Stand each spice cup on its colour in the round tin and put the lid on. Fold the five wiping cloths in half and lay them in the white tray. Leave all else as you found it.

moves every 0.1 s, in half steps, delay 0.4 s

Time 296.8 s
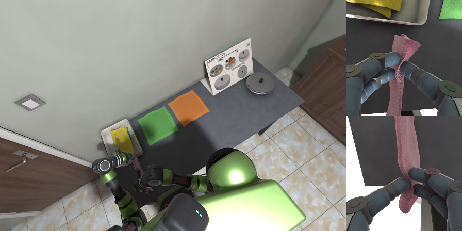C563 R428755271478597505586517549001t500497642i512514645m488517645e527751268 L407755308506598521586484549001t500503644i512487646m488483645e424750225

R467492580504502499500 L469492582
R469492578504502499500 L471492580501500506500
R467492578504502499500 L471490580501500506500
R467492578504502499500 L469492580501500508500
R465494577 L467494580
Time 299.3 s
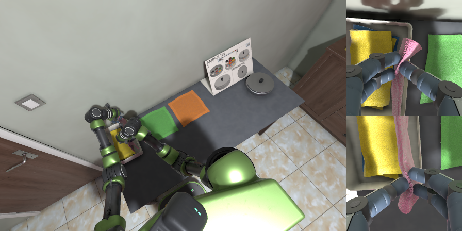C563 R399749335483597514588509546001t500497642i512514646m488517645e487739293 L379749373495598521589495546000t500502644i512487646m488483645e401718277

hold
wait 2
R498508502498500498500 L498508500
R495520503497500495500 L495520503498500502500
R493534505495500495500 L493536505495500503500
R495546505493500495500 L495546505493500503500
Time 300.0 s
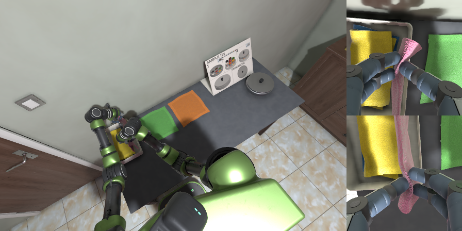C563 R399749335483597515588509546001t500497642i512514646m488517645e487739293 L379749373495598521589495546000t500502644i512487646m488483645e402718277

R497554506490500496500 L497554506493500503500
R499556504490500498500 L499556504493500503500
R500552500 L498552500
R497546495 L497544495
R487538490 L487538490500500502500
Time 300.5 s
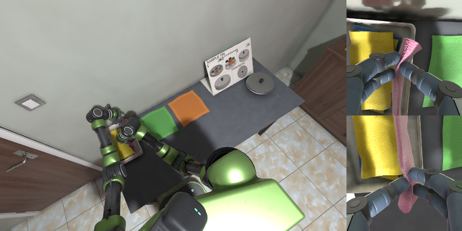C563 R398754336486598512589507546001t500497642i512514646m488517645e486738294 L378755374494598519589497546000t500502644i512487646m488483645e401717278

R478532484 L480532487
R471528481 L471526481
R467522478 L465522478
R465520476 L463520476
R465520476 L465522476
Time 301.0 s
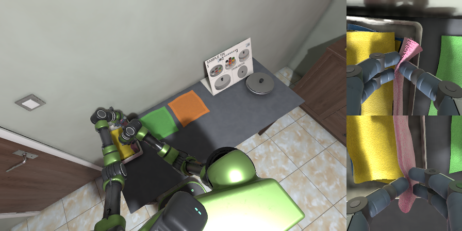C563 R396766336487599507589509546001t500497642i512514646m488517645e488739294 L377766374492598515589500546000t500502644i512487646m488483645e401716278

R465522476 L465522476
R465522476 L467522478
R467524476500500498500 L467522478
R467526476 L467524478
R467526476503500496500 L467526478
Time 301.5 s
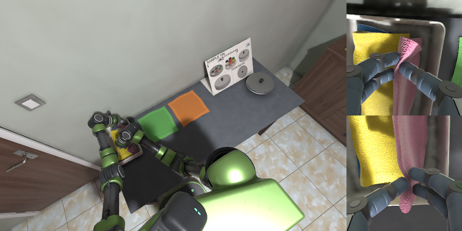C563 R389771332487599507589509546001t500497642i512514646m488517645e485738293 L370771370492598515589500546000t500502644i512487646m488483645e398717276

R469528479503500496500 L469528479
R469526479503500494500 L469528479
R473528481503500494500 L471526481
R475526482 L473524481
R477524482 L477524482
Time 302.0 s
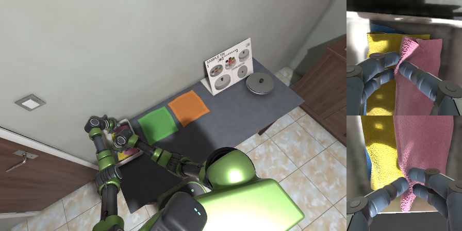C563 R381778327489599508589507546001t500497642i512514646m488517645e479735291 L361778365492598515589500546000t500502644i512487646m488483645e394717274

R480524485 L480522485
R480522485 L482522485
R484520487 L484518487
R489516490 L487516490
R495510495
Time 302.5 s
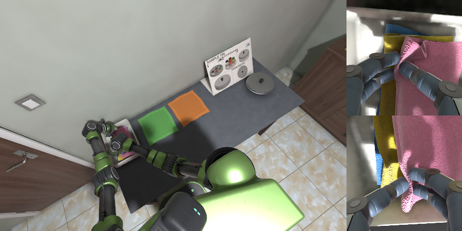C563 R374784324492599509589503546001t500497642i512514646m488517645e474731291 L355784361492598515589500546000t500502644i512487646m488483645e391716273

hold
L502498498
R502498498
hold
hold
